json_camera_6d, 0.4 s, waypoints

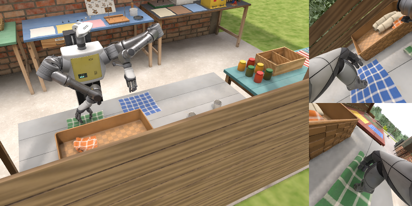R -493 117 1719, 0 78 62, -89 28 -36, 49, tips 13 18 134, 25 83 136, 6 84 135, -11 84 131. L -182 -110 1751, 0 78 63, -43 -57 70, 49, tips 13 -18 134, 25 -84 136, 7 -84 135, -11 -84 131. Base. Camera 1188, 0 -78 -62
{"right": {"position": [-0.493, 0.117, 1.719], "rotation": [0.457, 0.553, -0.697, -0.890, 0.284, -0.358], "gripper": 0.049, "thumb": [0.013, 0.018, 0.134], "index": [0.025, 0.083, 0.136], "middle": [0.006, 0.084, 0.135], "ring": [-0.011, 0.084, 0.131]}, "left": {"position": [-0.182, -0.110, 1.751], "rotation": [-0.903, 0.267, -0.337, -0.430, -0.565, 0.704], "gripper": 0.049, "thumb": [0.013, -0.018, 0.134], "index": [0.025, -0.084, 0.136], "middle": [0.007, -0.084, 0.135], "ring": [-0.011, -0.084, 0.131]}, "base": [0.000, 0.000, 0.000]}

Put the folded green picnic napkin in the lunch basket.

{"right": {"position": [-0.494, 0.122, 1.722], "rotation": [0.457, 0.552, -0.698, -0.890, 0.285, -0.357], "gripper": 0.050, "thumb": [0.013, 0.018, 0.134], "index": [0.025, 0.083, 0.136], "middle": [0.006, 0.084, 0.135], "ring": [-0.011, 0.084, 0.131]}, "left": {"position": [-0.181, -0.110, 1.751], "rotation": [-0.903, 0.267, -0.337, -0.430, -0.565, 0.704], "gripper": 0.049, "thumb": [0.013, -0.018, 0.134], "index": [0.025, -0.084, 0.136], "middle": [0.006, -0.083, 0.135], "ring": [-0.011, -0.084, 0.131]}, "base": [0.000, 0.000, 0.000]}
